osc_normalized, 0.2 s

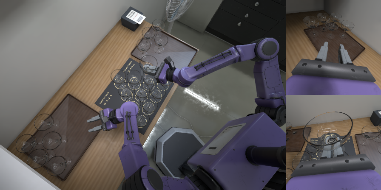R 606 37 195, 81 40 -43, 44 -90 0, 10. L 556 420 142, 37 83 -42, 91 -40 0, 36. Base. Camera 353 324 910, 21 -24 -95, -63 -77 6

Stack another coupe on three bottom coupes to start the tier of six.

[0.049, 0.207, 0.007, -0.008, 0.002, 0.063, 1.00, 0.123, 0.252, -0.023, -0.003, 0.004, 0.157, 0.24, 0.000, 0.000, 0.000]
